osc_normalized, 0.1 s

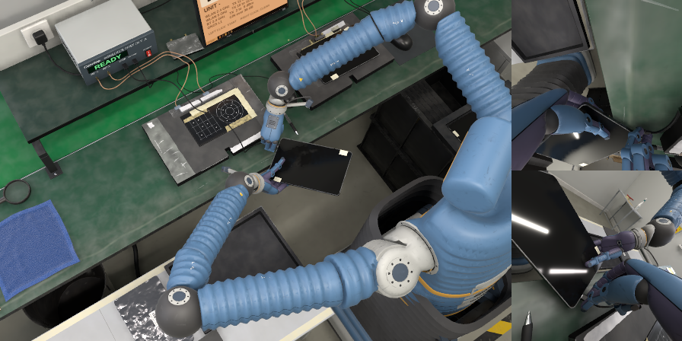R 604 202 15, 3 -4 -100, -65 76 -5, 0, tips 16 29 145, 17 51 142, 6 35 77, -9 34 59. L 529 221 17, 40 -90 -19, 54 6 84, 2, tips 12 -35 145, 24 -51 141, 11 -53 145, -10 -60 141. Camera -50 768 1678, 33 -25 -91, -54 -84 4

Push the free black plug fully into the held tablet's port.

[0.000, 0.000, 0.000, 0.000, 0.000, 0.000, 1.00, 0.000, 0.000, 0.000, 0.000, 0.000, 0.000, 0.000, 0.000, 0.000, 0.000, 0.014, -0.007, 0.000, 0.000, 0.000, 0.000, 0.000, 0.000, 1.00, 0.000, 0.000, 0.000, 0.000, 0.000, 0.000, 0.000, 0.000, 0.000, 0.000, 0.000, 0.000]
